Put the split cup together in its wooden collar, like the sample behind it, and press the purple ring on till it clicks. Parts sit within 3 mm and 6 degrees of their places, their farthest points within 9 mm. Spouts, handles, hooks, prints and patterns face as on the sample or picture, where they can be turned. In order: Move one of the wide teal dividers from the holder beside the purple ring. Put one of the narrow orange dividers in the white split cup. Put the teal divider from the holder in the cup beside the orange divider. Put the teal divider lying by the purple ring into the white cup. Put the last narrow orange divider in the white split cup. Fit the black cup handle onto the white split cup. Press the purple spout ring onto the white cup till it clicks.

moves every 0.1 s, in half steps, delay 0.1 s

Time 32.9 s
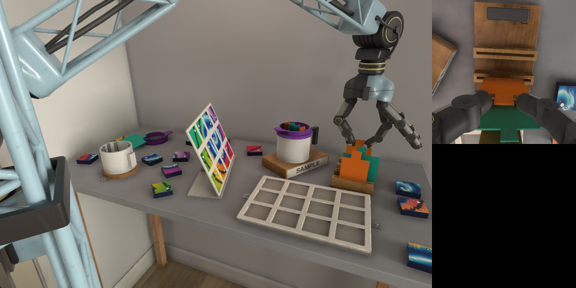C522 R598574431500600500586500449024t500475676i530625657m500523678r470625657e498468384

Rt500505500m500495500
Rt500500501m500499500
Rt500502499i500498502m500495498r500498502
Rt500505497i500493506m500491496r500493506
R501502498i500493506r500493506
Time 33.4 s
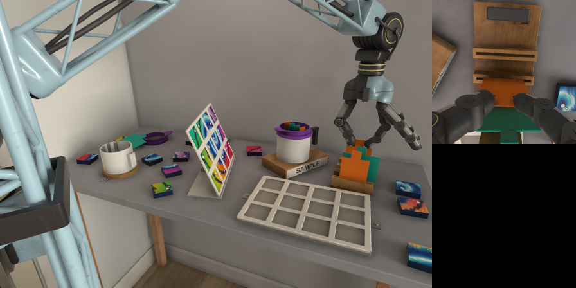C522 R598575431500600500586500449019t500478676i530624657m500520678r470624657e499468384

Rt500506498i500492506m500491497r500492506
Ri500492506r500492506
Ri500492506r500492506
Ri500492505r500492505
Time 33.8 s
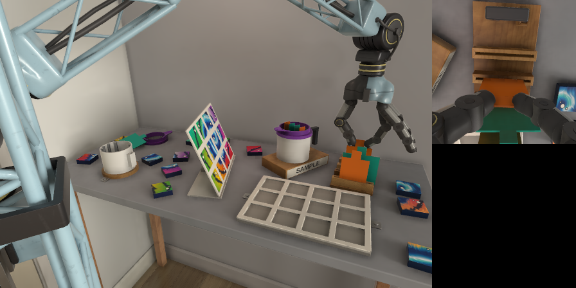C522 R598575431500600500586500449017t500478675i530614665m500519677r470614665e499468384

Ri500492505r500492505
Ri500492505r500492505
Ri500492505r500492505
R498496499i500492505r500492505
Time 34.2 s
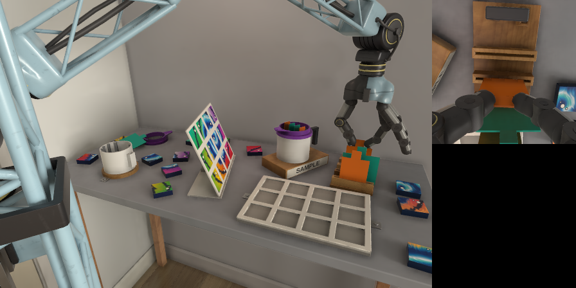C522 R598575431500600500586500449017t500478675i530605671m500519678r470605671e499468384

R498490499
R500484500
R499478502
R499474502
